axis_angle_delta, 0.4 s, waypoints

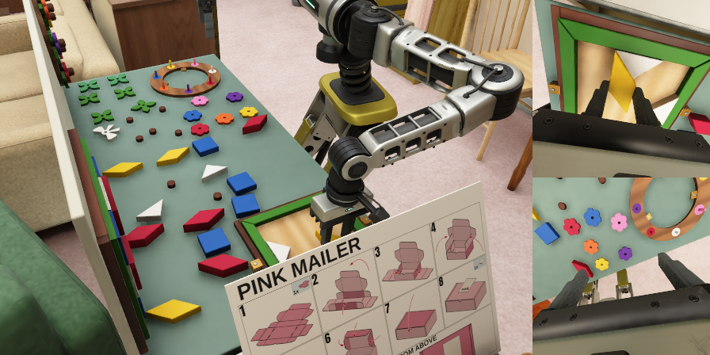R 359 -180 251, 0 0 -100, 0 -100 0, 110. L 223 526 63, 1 0 -100, 98 19 1, 38. Base. Camera 516 1053 731, -20 -73 -65, -96 26 0

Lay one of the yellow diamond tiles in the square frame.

right position: 0.0 0.0 0.0
left position: -0.2 0.0 -0.3; rotation: 0.25 0.62 0.74 0.5; gripper: 0.0
base: 0.0 0.0 0.0
